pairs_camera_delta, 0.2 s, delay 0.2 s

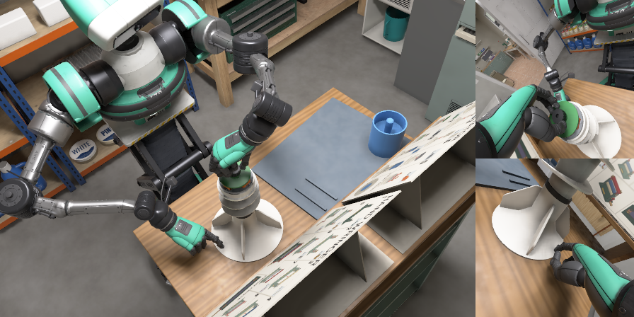R -110 250 1201, 15 61 78, 92 20 -34, 0, tips 33 78 94, 29 110 121, 5 41 64, -10 38 59, -22 38 55. L -11 24 989, 13 61 78, 99 -15 -5, 27, tips 21 -25 124, 23 -69 126, 5 -66 124, -11 -43 56, -22 -42 51. Base. Camera 1964, -12 -60 -79

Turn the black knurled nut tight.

R: position x=-3 y=+2 z=+2 rotation rx=+0.4 ry=-1.6 rz=+1.0 thumb thumb_x=+0 thumb_y=+0 thumb_z=+0 index index_x=-1 index_y=-7 index_z=+3 middle middle_x=+0 middle_y=+0 middle_z=+0 ring ring_x=+0 ring_y=+0 ring_z=+0 little little_x=+0 little_y=+0 little_z=+0 | L: position x=+1 y=-3 z=-5 rotation rx=+0.1 ry=+0.0 rz=+0.0 grip=+5 thumb thumb_x=-6 thumb_y=+0 thumb_z=+0 index index_x=+1 index_y=-1 index_z=+0 middle middle_x=+1 middle_y=-4 middle_z=+0 ring ring_x=+0 ring_y=+2 ring_z=+10 little little_x=+1 little_y=+2 little_z=+8 | base forward=+0 left=+0 turn_left=+0.0
